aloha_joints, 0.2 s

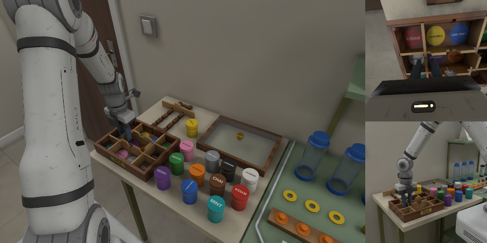R joints -42 31 115 0 34 40, 415 322 46, 0 0 -100, 5 -100 0, 24. Torso joints 524. Base. Camera 53 -271 627, 60 50 -63, 61 -79 -5
[-0.737, 0.548, 2.003, -0.001, 0.590, 0.690, 0.22, 0.524, 0.000, 0.000, 0.000]

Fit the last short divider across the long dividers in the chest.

[-0.715, 0.507, 1.959, 0.000, 0.677, 0.746, 0.22, 0.524, 0.000, 0.000, 0.000]
